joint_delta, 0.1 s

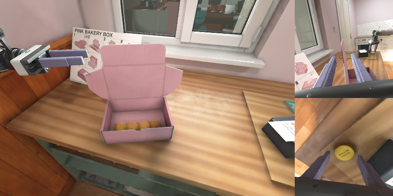R joints 103 122 -101 127 -112 91 -104, 228 -581 41, 8 -28 -96, 95 31 -1, 79. L joints 96 43 -111 52 16 83 80, 584 166 272, 0 -100 0, -100 0 2, 44. Torso joints 300. Base. Camera 154 -8 457, 75 -7 -66, -9 -100 0

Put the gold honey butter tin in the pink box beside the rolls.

R501503475501484479505500 L502500500501500500502500 T498 B500500500
